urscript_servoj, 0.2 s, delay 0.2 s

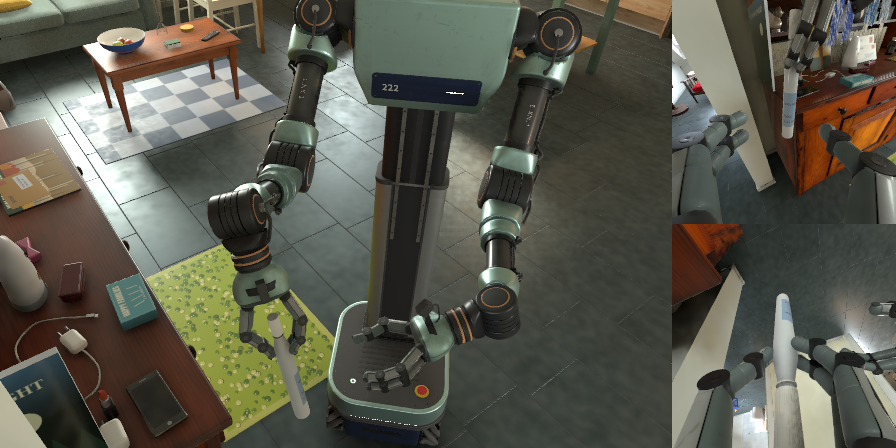R joints 43 4 74 -158 96 68, 690 -188 1155, 34 32 -89, -47 87 13, 17, tips 0 -18 145, 12 16 147, -12 17 146. L joints 30 -9 61 64 -65 0, 660 -47 1115, 36 -89 -27, -93 -33 -14, 79, tips 0 48 146, 12 -47 147, -12 -48 147. Torso joints 912. Camera 1213 -17 1889, -75 -12 -65, -16 99 1
servoj([0.7514, 0.0641, 1.2902, -2.7539, 1.6760, 1.1833]) # right
rq_move(220) # right
set_thumb([0.000, -0.018, 0.145]) # right
set_index([0.012, 0.016, 0.147]) # right
set_middle([-0.012, 0.017, 0.146]) # right
servoj([0.5280, -0.1565, 1.0621, 1.1226, -1.1346, 0.0075]) # left
rq_move(96) # left
set_thumb([0.000, 0.048, 0.146]) # left
set_index([0.012, -0.047, 0.147]) # left
set_middle([-0.012, -0.048, 0.147]) # left
set_torso([0.912])

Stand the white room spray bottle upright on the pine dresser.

servoj([0.8213, 0.2080, 1.2147, -2.7619, 1.7256, 1.0065]) # right
rq_move(251) # right
set_thumb([0.000, 0.009, 0.131]) # right
set_index([0.012, -0.006, 0.137]) # right
set_middle([-0.012, -0.006, 0.137]) # right
servoj([0.5211, -0.1493, 1.0771, 1.1298, -1.1433, 0.0115]) # left
rq_move(94) # left
set_thumb([0.000, 0.049, 0.146]) # left
set_index([0.012, -0.047, 0.146]) # left
